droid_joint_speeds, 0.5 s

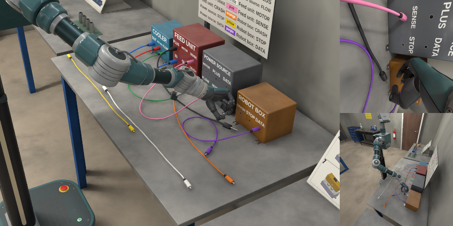R joints 42 54 -69 69 5 -34 22, 624 -473 50, 22 -70 -68, 93 36 -7, 10, tips 17 29 106, 17 65 108, 7 44 74, -10 40 66, -21 39 60. Torso joints 807. Base. Camera -196 -1547 989, 39 72 -57, 88 -48 0

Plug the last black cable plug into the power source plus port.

[-0.02, -0.03, 0.01, -0.08, -0.06, 0.07, 0.01, 0.90, 0.000, 0.000, 0.000, 0.000, 0.000, 0.000, 0.000, 0.000, 0.000, 0.000, 0.000, 0.000, 0.000, 0.000, 0.000, 0.000, 0.000, 0.000, 0.000]
